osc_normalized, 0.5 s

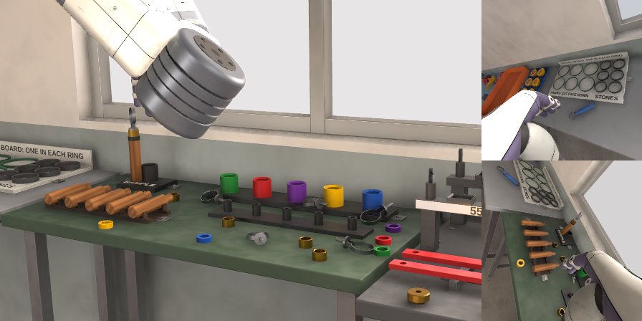R 293 -400 1045, 0 0 -100, 100 0 0, 96, tips 15 -12 123, 23 106 124, 6 106 125, -10 40 71, -21 38 66. L 609 -5 1147, 0 0 -100, -100 0 0, 96, tips 15 12 123, 21 -106 124, 4 -106 125, -13 -107 122, -28 -104 102. Base. Camera -955 -277 1220, 95 -21 -22, -23 -97 -3

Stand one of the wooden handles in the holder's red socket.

[0.182, 0.081, -0.096, 0.038, 0.012, 0.110, -0.50, 0.002, 0.107, 0.010, 0.003, -0.113, 0.006, 0.001, -0.096, 0.001, 0.000, 0.007, -0.026, 0.003, 0.004, -0.014, 0.000, 0.000, 0.000, 0.000, 0.000, 0.000, -1.00, 0.000, 0.000, 0.000, 0.000, 0.000, 0.000, 0.000, 0.000, 0.000, 0.000, 0.000, 0.000, 0.000, 0.000, 0.000, 0.000, 0.000, 0.000]
